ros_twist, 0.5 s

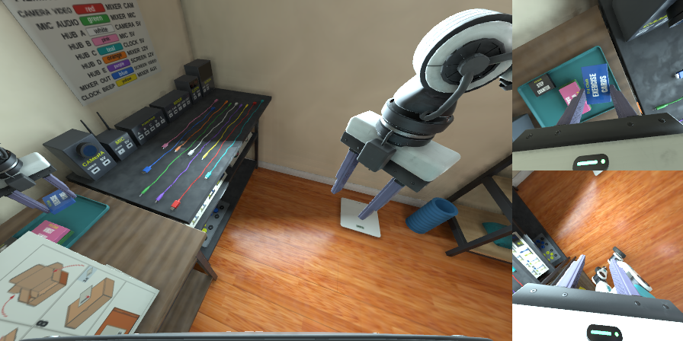R 349 -199 1053, 0 0 -100, -87 -50 0, 60. L 453 635 887, 8 11 -99, 81 -58 0, 57. Base. Head 0 47. Camera 150 0 1356, 68 0 -73, 0 -100 0

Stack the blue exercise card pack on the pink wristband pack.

right_twist: {linear: {x: 0.000, y: 0.000, z: 0.000}, angular: {x: 0.00, y: 0.00, z: 0.00}}
right_gripper: {position: 0.060}
left_twist: {linear: {x: -0.149, y: 0.011, z: -0.035}, angular: {x: -0.01, y: 0.00, z: 0.59}}
left_gripper: {position: 0.047}
cmd_vel: {linear: {x: 0.000, y: 0.000}, angular: {z: 0.000}}
head: {pan: 0.00, tilt: 0.00}
